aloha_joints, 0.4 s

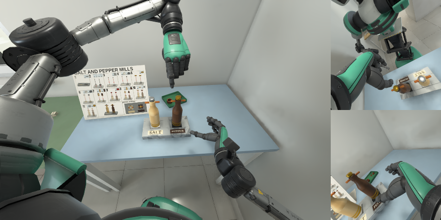R joints 26 46 -65 132 -31 -56 148, 432 2 150, 50 79 -35, 85 -52 6, 90, tips 15 -6 124, 21 99 126, 4 99 125, -12 99 122, -28 100 105. L joints 110 35 -91 74 137 -112 -101, 447 148 334, 0 0 -100, 88 48 0, 32, tips 15 -14 124, 15 -80 126, 6 -44 74, -10 -40 66, -22 -39 59. Torso joints 290. Base. Head 21 40. Camera 113 31 529, 66 28 -70, 36 -93 -3
[1.926, 0.615, -1.593, 1.287, 2.394, -1.955, -1.768, 0.33, 0.015, -0.014, 0.124, 0.015, -0.080, 0.126, 0.006, -0.044, 0.074, -0.010, -0.040, 0.066, -0.022, -0.039, 0.059, 0.453, 0.797, -1.131, 2.302, -0.533, -0.983, 2.577, 0.94, 0.015, -0.006, 0.124, 0.021, 0.099, 0.126, 0.004, 0.099, 0.125, -0.012, 0.099, 0.122, -0.028, 0.100, 0.105, 0.290, 0.000, 0.000, 0.000, 0.373, 0.701]

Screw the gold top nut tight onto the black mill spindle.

done
